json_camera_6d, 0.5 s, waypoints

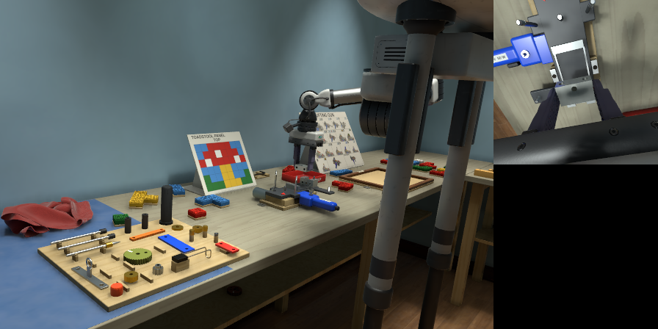R 195 3 1408, -7 98 20, -73 -19 66, 47. Base. Camera 397, 7 -98 -20
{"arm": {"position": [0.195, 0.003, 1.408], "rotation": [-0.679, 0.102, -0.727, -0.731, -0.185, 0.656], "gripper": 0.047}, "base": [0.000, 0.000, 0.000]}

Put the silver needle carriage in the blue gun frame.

{"arm": {"position": [0.192, 0.051, 1.416], "rotation": [-0.688, 0.098, -0.720, -0.723, -0.186, 0.665], "gripper": 0.037}, "base": [-0.001, 0.000, 0.000]}
